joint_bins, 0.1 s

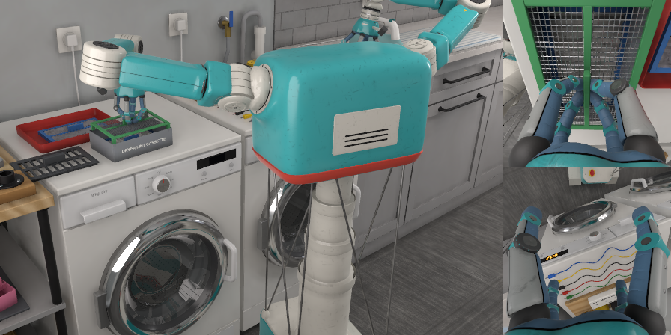R joints 98 92 -66 129 124 -85 19, 322 -265 212, 1 20 -98, 73 67 15, 126, tips 0 -72 124, 72 0 123, 0 72 123, -72 0 123. L joints 51 102 -48 115 -81 82 93, 375 474 88, 5 4 -100, 44 89 5, 9, tips 0 11 122, 11 0 123, 0 -11 122, -11 0 122. Torso joints 383. Base. Camera -1179 785 674, 82 -37 -43, -41 -91 1

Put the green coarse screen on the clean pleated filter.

128 128 128 128 128 128 128 255 128 128 128 128 128 128 128 128 128 128 128 128 128 125 127 125 129 131 127 0 128 128 128 128 128 128 128 128 128 128 128 128 128 128 128 128
